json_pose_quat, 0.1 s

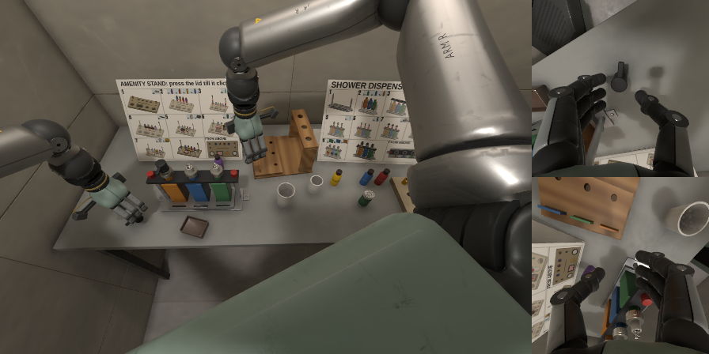R 549 -178 168, -1 0 -100, -100 -8 1, 45, tips 0 -32 145, 23 30 146, 0 30 146, -23 30 147. L 572 229 58, -6 -4 -100, 81 59 -7, 42, tips 0 31 145, 23 -29 147, 0 -29 147, -23 -29 147. Base. Head -26 55. Camera 121 -31 666, 51 -25 -82, -43 -90 0
{"right": {"position": [0.549, -0.178, 0.168], "rotation": [0.002, 0.734, -0.679, -0.002], "gripper": 0.045, "thumb": [0.000, -0.032, 0.145], "index": [0.023, 0.030, 0.146], "middle": [0.000, 0.030, 0.146], "ring": [-0.023, 0.030, 0.147]}, "left": {"position": [0.572, 0.229, 0.058], "rotation": [0.016, -0.452, -0.891, 0.030], "gripper": 0.042, "thumb": [0.000, 0.031, 0.145], "index": [0.023, -0.029, 0.147], "middle": [0.000, -0.029, 0.147], "ring": [-0.023, -0.029, 0.147]}, "base": [0.000, 0.000, 0.000], "head": [-0.446, 0.959]}

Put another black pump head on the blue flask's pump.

{"right": {"position": [0.550, -0.178, 0.167], "gripper": 0.044, "thumb": [0.000, -0.032, 0.144], "ring": [-0.023, 0.031, 0.146]}, "left": {"position": [0.573, 0.226, 0.035], "rotation": [0.017, -0.457, -0.889, 0.026], "index": [0.023, -0.028, 0.147], "middle": [0.000, -0.028, 0.147]}}
